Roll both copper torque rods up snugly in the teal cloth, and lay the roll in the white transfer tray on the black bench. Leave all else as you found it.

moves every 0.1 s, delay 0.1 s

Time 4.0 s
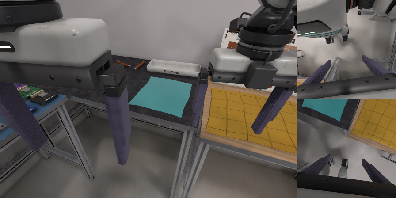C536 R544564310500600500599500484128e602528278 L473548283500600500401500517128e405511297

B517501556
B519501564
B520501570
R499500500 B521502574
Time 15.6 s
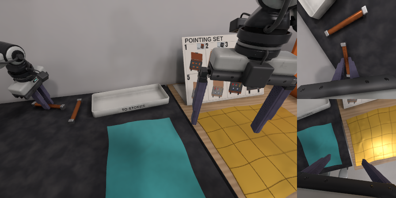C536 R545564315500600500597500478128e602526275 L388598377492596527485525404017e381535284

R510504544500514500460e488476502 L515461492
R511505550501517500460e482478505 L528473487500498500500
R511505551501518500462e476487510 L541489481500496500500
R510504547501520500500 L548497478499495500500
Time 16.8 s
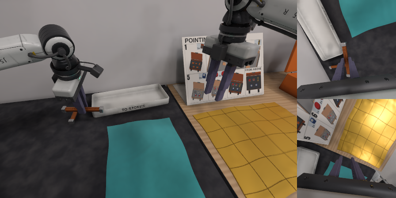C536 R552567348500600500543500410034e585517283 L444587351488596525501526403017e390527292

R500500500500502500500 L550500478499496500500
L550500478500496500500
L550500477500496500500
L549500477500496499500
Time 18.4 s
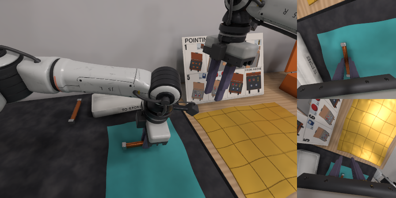C536 R552568348500600500541500409034e585517283 L496601327484596523517525405017e433529310

hold
hold
hold
hold
L500488500
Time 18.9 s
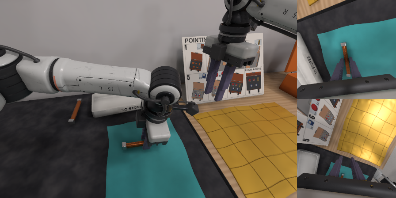C536 R552568348500600500541500409034e585517283 L496601327484596523517525405024e432529310

L498476501499499500500
L487472507499493499503
L473476514498485498507
L461485521497479497500
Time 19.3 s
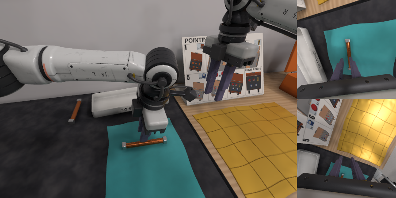C536 R552568348500600500541500409034e585517283 L490590330483597519528524407024e427525308

L455495524496475497511
L453499526497473496500
L453500526498473496504
L453499526498473496500
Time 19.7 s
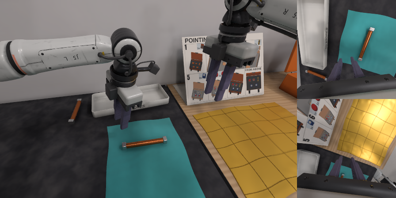C536 R552568348500600500541500409034e585517283 L470589341484598508563516424039e413527305

L453499527498474496504
L453499527499474496500
L454499527500474496504
L454499528501474496500e485500492
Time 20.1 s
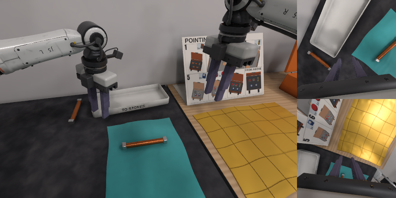C536 R552568348500600500541500409034e585517283 L450588353489599500589509455047e403529301

L454499528501474496504e488499493
L455498528502474496500
L456500527502474496504
L460506525502477496500
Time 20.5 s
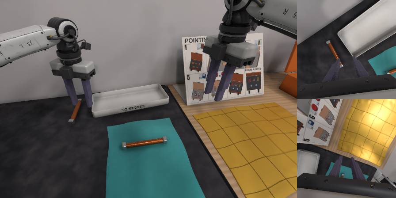C536 R552568348500600500541500409034e585517283 L430588365497600498600503494055e399529299

L466512521502481497500
L480518513502489499500
L494521505
L500514501
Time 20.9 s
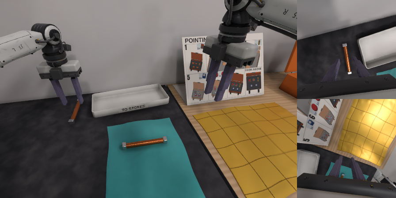C536 R552568348500600500541500409034e585517282 L420595371500600500599500512055e399533299

L501505500
L501500500500500500500
L500500500
hold
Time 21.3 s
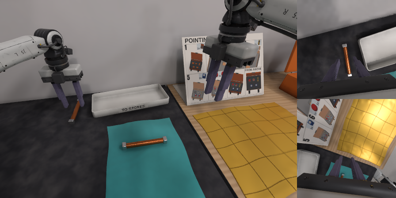C536 R552568348500600500541500409034e585517283 L420596371500600500599500512055e399533299

L500501499
L502504496500499500500
L504508493500497500500
L503512495
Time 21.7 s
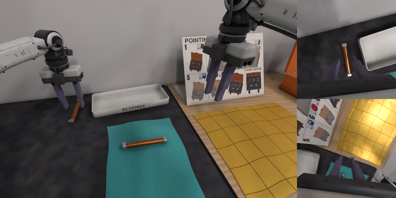C536 R552568348500600500541500409034e585517283 L421598370500600500599500514055e397534298

L501514499500499500460
L500513500500500500460
L500512500500500500460
L500508500500500500460
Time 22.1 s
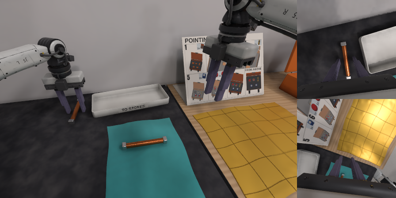C536 R552568348500600500541500409034e585517283 L421604369500600500599500515030e397536298

L500503500500500500470
hold
hold
hold
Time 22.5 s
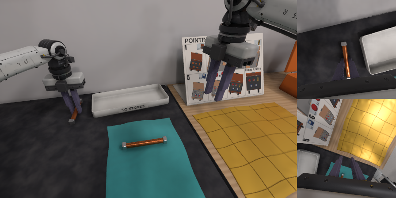C536 R552568348500600500541500409034e585517283 L421604369500600500599500515017e397537299

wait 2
L501491500
L502479499500501500500
L506466497500503500500
L512463491500507500500
L526474483500515500500
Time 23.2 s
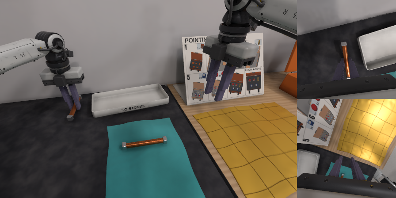C536 R552568348500600500541500409034e585517283 L423594368500600500599500512017e397532298

L537489475500522500500
L543497471499525500500
L545499471499525500500e502495500
L546500470499525499500
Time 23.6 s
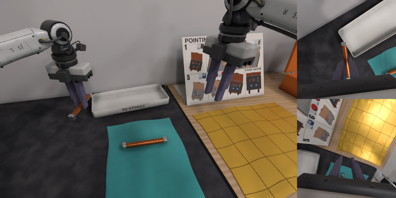C536 R552568348500600500541500409034e585517282 L439589357499600500598501479017e396530297

L546500470499526499500
L545500471500526499500
L545500471500525500500
L545500470499525500500
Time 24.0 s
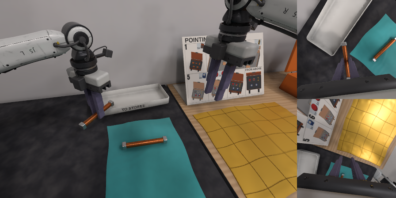C536 R552567348500600500541500409034e585517282 L459589344500600501582501443017e400529300

L545500470499526500500
L545500470499526500500
L545500471500525499500
L544500471500525499500
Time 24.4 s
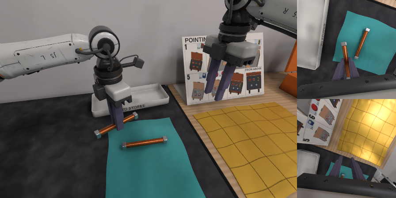C536 R552567348500600500541500409034e585517283 L479589331499600500554501416017e411529305

L542502472500524500500
L536509476499520500500
L528518482499515499500e521505506
L515524491500509499500
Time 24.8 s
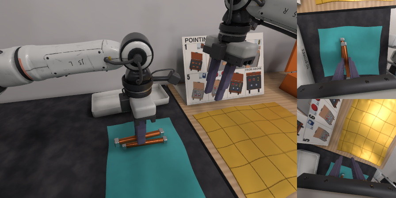C536 R552567348500600500541500409034e585517283 L494591321499600500526500403017e421529308

L504526497
L500521500
L500514500500499500515
L500506500500499500506
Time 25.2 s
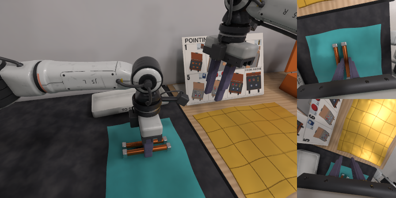C536 R552568348500600500541500409034e585517282 L498602318500600500518500402017e424534309

L500502500
hold
hold
hold
